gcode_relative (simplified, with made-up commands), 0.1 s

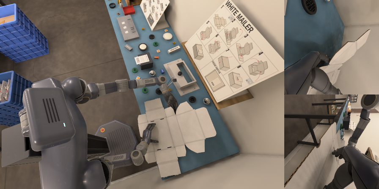R 408 -120 818, 78 -8 -63, 13 99 4, 96, tips 12 -14 122, 21 106 124, 4 106 125, -13 107 122, -28 104 102. L 589 -26 908, -44 -86 27, -56 49 67, 96, tips 15 12 123, 21 -98 126, 4 -106 125, -13 -106 122, -27 -102 103. Base. Camera 305 -191 1824, 12 36 -93, 93 -38 -2

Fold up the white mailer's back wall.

T1 G91 G1 X0.0 Y-0.4 Z-0.8 A0.0 B0.0 C0.0 S89.4
